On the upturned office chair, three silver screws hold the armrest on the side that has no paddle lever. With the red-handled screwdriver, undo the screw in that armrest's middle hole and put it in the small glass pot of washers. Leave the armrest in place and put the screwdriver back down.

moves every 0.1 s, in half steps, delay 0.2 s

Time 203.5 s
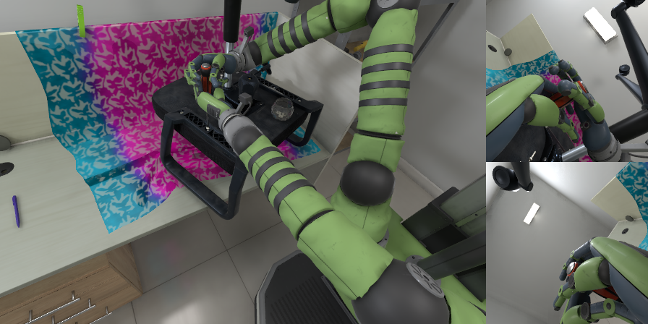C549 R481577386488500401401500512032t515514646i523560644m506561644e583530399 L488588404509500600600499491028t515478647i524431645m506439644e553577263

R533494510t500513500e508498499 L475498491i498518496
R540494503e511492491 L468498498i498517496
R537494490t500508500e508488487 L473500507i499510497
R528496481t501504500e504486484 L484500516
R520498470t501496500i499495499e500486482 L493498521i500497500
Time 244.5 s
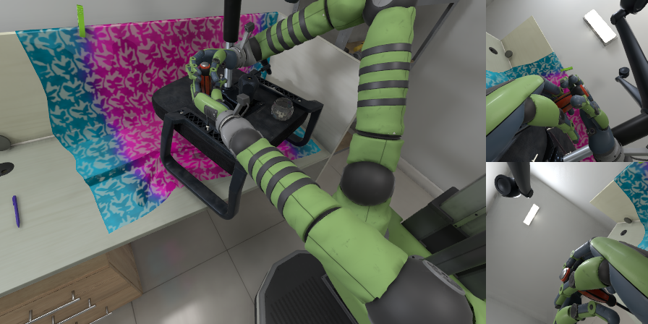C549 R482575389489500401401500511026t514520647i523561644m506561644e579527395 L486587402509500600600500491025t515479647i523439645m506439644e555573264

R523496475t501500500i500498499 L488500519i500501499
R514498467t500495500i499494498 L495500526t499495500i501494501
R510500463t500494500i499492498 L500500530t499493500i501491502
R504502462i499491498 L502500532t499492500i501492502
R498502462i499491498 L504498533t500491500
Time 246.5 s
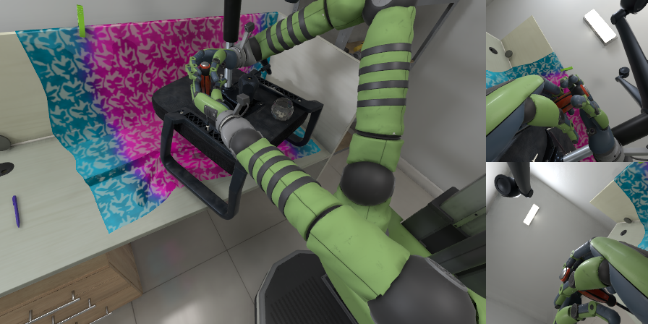C549 R482575389489500401401500511028t515518647i523560644m506561644e579527395 L486587402509500600600499491026t514479647i524435645m506439644e556572264

R523498475t500501500i500498499e495484477 L488498519i500502499
R514500465t500494500i499494498 L497498526t501495500i501493502
R508500463t500493500i499492498 L500500530t501493500i501491503
R505502460i498491498 L502500532t501492500i501492502
R498502462i498491499 L504498533t500491500
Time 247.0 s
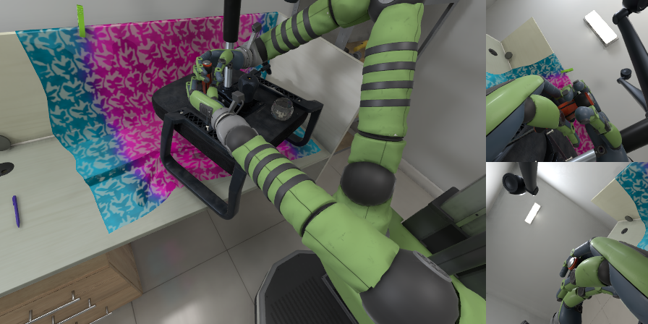C549 R487575386490500401401500510024t515525647i524566644m506561644e578524390 L483587405507500600600500493027t515484646i523445642m506439644e556575269

R489502471t500499500i498490499 L513498524t500491500
R480502478i498488498 L526498519t500490500
R471500489i498488498 L535496510t500490500
R470500498 L540496499t500493500
R477498509i500498500 L534496484t500497500
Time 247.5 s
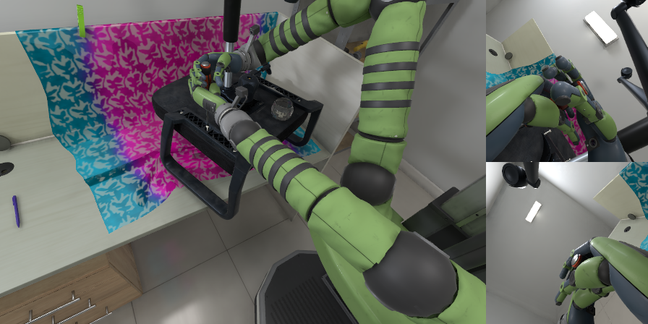C549 R485575382491500400400500509025t515521647i523561644m506561644e577523389 L484587409505500600600500495025t515479647i523439644m506439644e559574274

R488498521i501505501 L525498475t500503500
R493498529i501507501 L520498470t500506500i499506499
R496496534t500506500 L514500469i499508499
R496496538t499508500 L508500469i499510499
R496496538t499511500e503532541 L504500466i499512499
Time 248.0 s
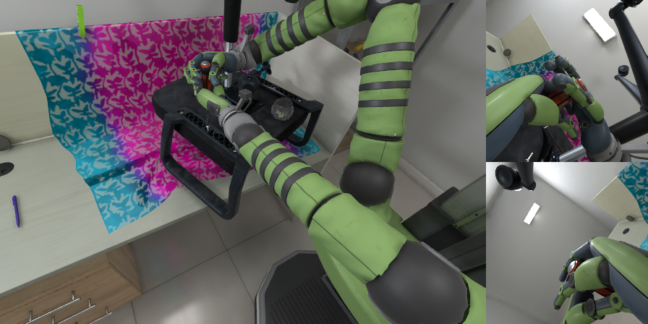C549 R481575384489500401401500511031t515515646i523560643m506561644e578526393 L488586406509500600600499491026t515477647i524432644m506439644e557571267

R497498528t499511500e500526534 Li499514498
Rt500513500 Li498518497
Rt500514500 Li497521496
Rt500515500 Li497523495
Rt500516500 Li497524494
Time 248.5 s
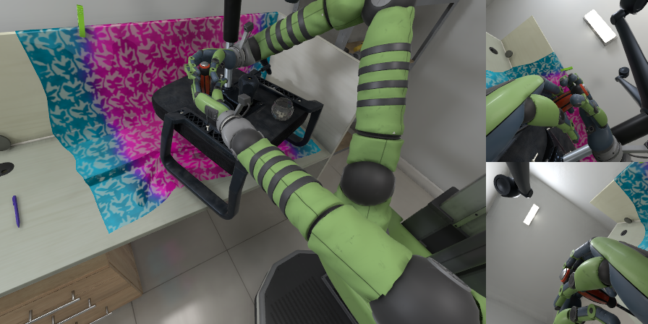C549 R481575389489500401401500511032t515515646i523561643m506561644e579528396 L487587401509500600600499491030t515479647i525428646m506439644e556570264

Rt500518500 Li497525493
Rt500519500 Li497526492
Rt500520499 Li497526492
Rt500521499 Li496526492
Rt500522499 Li496527492
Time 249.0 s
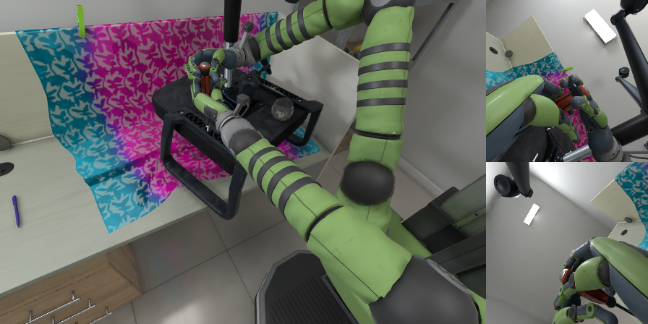C549 R481576389489500401401500511031t515515646i523561643m506561644e579528396 L487587401509500600600499491027t515479647i524433645m506439644e556571264

Li496528491
R501496508t500521499 L512500497
R513494508t501522499 L500500500i496528490
R526494505 L488498501i496528490
R536494504t501521499 L478498501
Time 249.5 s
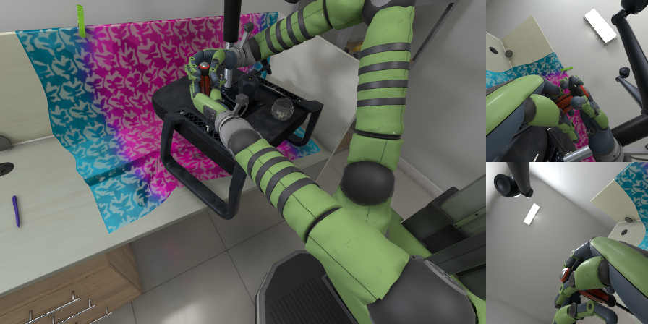C549 R481576389489500401401500511029t515518647i523561643m506561644e579527396 L486587401510500600600499490026t515479647i524435644m506439644e555571263

R536494498 L477500505
R528494487t501513499 L484500512i498511496
R519496476t501506499i499495499 L492500519i499505498
R512498465t501500500i499491499 L499500526t500493500i499499501
R508500463t500494500i499490498m500498499e485484472 L502502530t500491500i500496502
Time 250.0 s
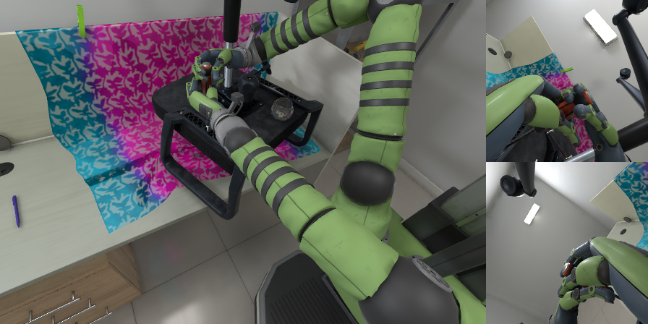C549 R486575388489500401401500511014t515537646i524568645m506563644e579525392 L483586403509500600600500491022t515485646i521456638m506439644e555575267

R503500460t500486501i499490498e481484472 L502502532t500490500i500494503
R498502464t499486501i498489498e482488478 L506500531t500490500i502489504
R487500470i498489498 L515498524t500490500i502488503
R480500480t500495500i498487498 L526498517t500489500i502491502
R471500491 L536496506t500490500
